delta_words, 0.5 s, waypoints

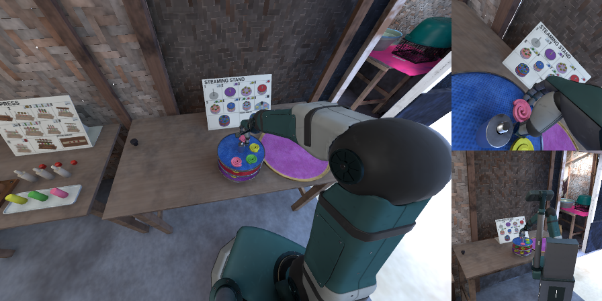R 93 554 498, 0 100 0, -18 0 98, 53, tips 15 12 125, 21 80 125, 4 79 125. Base. Head 24 53. Camera 708, 0 80 60, 100 0 0

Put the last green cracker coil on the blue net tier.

R right 6 up 25 away 2 cw 1 open 1t500500500i500500500m500501500 B500500500
